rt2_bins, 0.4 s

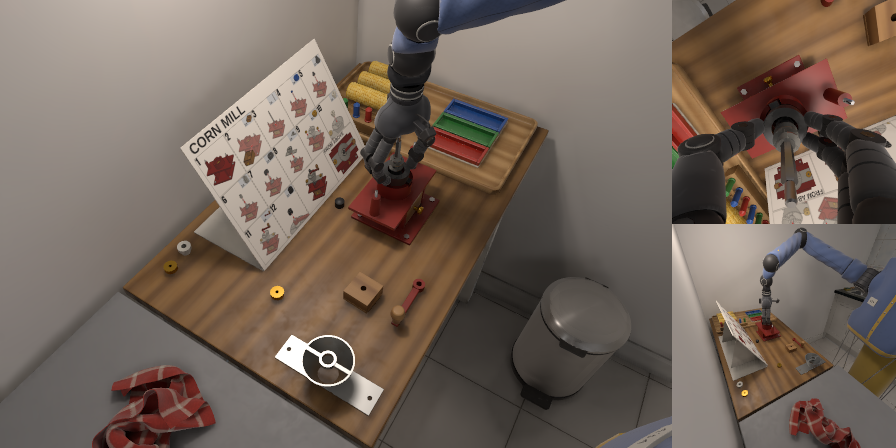R 759 -265 129, 0 0 -100, 15 99 0, 49, tips 0 -37 177, 15 35 178, -15 35 177. Base. Camera 221 301 873, 51 -39 -77, -60 -80 0

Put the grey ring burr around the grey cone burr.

0 128 127 128 129 127 120 198 128 128 128 128 128 128 128 128 128 128 128 128
